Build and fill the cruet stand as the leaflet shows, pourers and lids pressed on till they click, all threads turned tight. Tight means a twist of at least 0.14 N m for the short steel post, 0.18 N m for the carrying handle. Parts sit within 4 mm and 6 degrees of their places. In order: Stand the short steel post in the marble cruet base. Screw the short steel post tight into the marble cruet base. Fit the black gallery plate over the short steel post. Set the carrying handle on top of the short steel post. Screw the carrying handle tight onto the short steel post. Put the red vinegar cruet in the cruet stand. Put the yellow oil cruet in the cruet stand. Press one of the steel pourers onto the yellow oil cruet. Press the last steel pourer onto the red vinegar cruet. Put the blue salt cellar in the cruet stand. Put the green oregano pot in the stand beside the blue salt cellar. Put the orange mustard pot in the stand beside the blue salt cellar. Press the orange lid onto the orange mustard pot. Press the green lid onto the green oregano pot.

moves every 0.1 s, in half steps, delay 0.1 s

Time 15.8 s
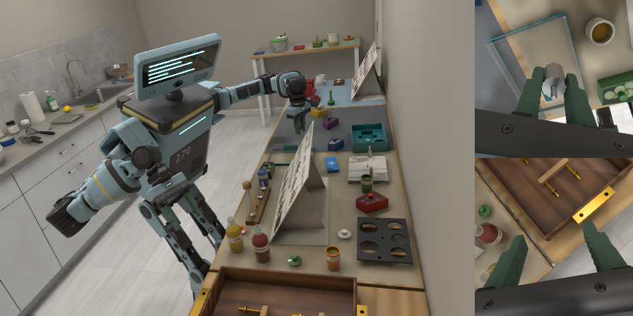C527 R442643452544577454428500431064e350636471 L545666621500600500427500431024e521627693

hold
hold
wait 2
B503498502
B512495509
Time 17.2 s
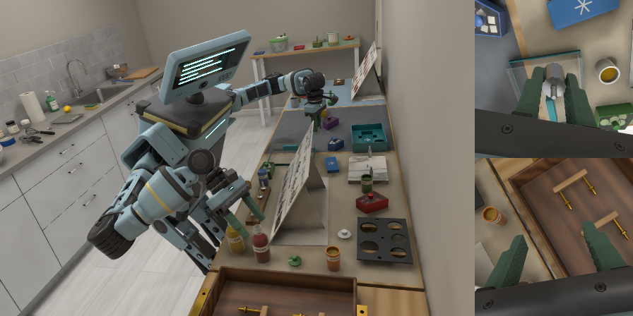C527 R497643434552577463442500419064e408636432 L566665619500600500442500419024e530627684

B543485532
B532489524
L494498504500500500500 B520493515
hold
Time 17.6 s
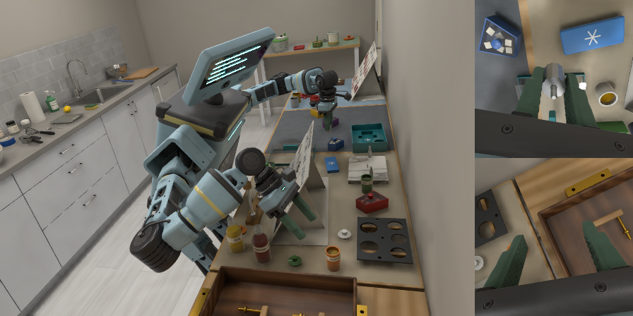C527 R524644429554578468449500414064e431636421 L577666620500600500449500414024e534627682

hold
hold
hold
hold
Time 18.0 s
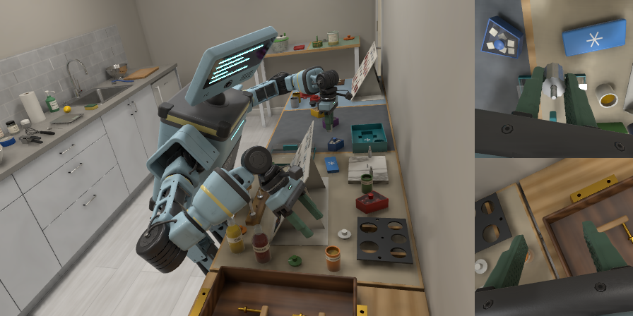C527 R524643429555577468450500414064e431636421 L576665620500600500449500414024e534627682

hold
hold
hold
L513508481500498500500
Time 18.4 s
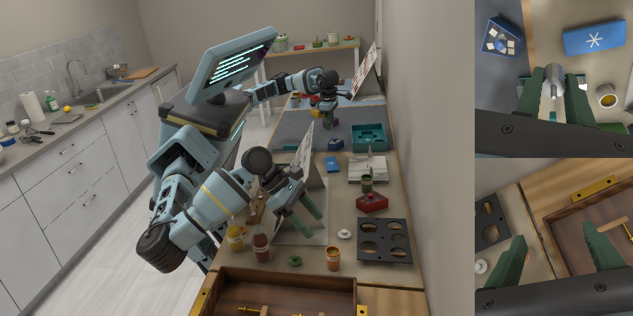C527 R525643429555577468450500414064e431636421 L577666620500600500449500414024e534627682

L528516459500496500500
L541526438500488500500
L550530426500478500500
L552534420500472500500
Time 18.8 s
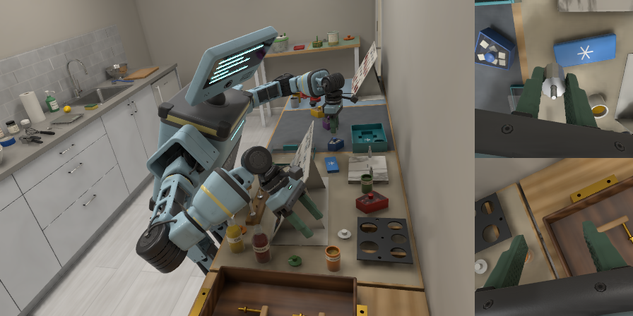C527 R525643429555577468450500414064e431636421 L584670610500600500455499411024e542629671

L554536419500470500500
L554538419500470500500
L554540421500470500500
L552542426500470498500
